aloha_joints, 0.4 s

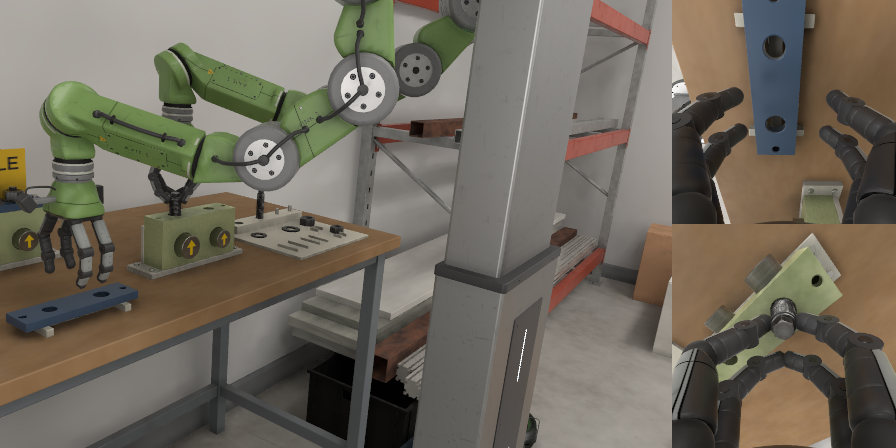R joints -37 37 10 60 129 135 116, 523 137 140, 0 0 -100, 64 77 0, 16, tips 18 -16 146, 18 16 146, -18 5 142, -18 -5 142. L joints 31 -8 46 65 133 130 -78, 436 414 68, 0 0 -100, 100 0 0, 70, tips 18 44 147, 18 -42 147, -18 -42 147, -18 43 147. Torso joints 834. Base. Camera -428 957 426, 54 -80 -25, -81 -58 9
[0.547, -0.134, 0.798, 1.142, 2.322, 2.270, -1.364, 0.56, 0.018, 0.044, 0.147, 0.018, -0.042, 0.147, -0.018, -0.042, 0.147, -0.018, 0.043, 0.147, -0.647, 0.645, 0.175, 1.047, 2.256, 2.364, 2.032, 0.13, 0.018, -0.016, 0.146, 0.018, 0.016, 0.146, -0.018, 0.005, 0.142, -0.018, -0.005, 0.142, 0.834, 0.000, 0.000, 0.000]

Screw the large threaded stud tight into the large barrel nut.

[0.547, -0.134, 0.798, 1.142, 2.322, 2.270, -1.364, 0.56, 0.018, 0.043, 0.147, 0.018, -0.043, 0.147, -0.018, -0.043, 0.147, -0.018, 0.043, 0.147, -0.646, 0.637, 0.163, 1.080, 2.232, 2.396, 2.285, 0.01, 0.019, 0.011, 0.132, 0.018, -0.023, 0.123, -0.018, -0.021, 0.126, -0.018, 0.021, 0.126, 0.834, 0.000, 0.000, 0.000]
